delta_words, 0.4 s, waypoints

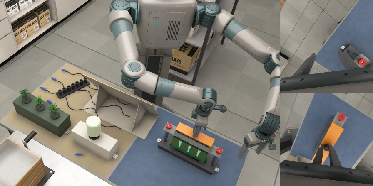R 362 1197 836, 0 100 0, -17 0 -99, 21. L 629 1246 759, 0 100 0, -96 0 -28, 90. Base. Camera 1414, 5 74 67, 100 -7 0

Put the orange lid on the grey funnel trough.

R left 1 down 5 tipaway 0 close 21 L right 0 B500500500
